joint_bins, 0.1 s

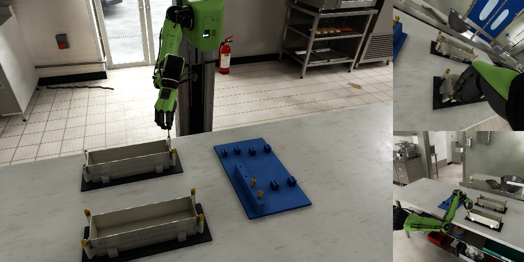R joints 44 23 88 -98 26, 634 -378 139, 2 -3 -100, 79 -61 3, 6, tips 16 35 124, 21 55 125, 4 56 126, -13 51 122. Torso joints 724. Base. Camera 1423 -574 712, -75 29 -60, 36 93 0

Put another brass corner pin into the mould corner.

126 128 128 130 129 0 128 128 128 128 128 128 128 128 128 128 128 128 128 128 128 128
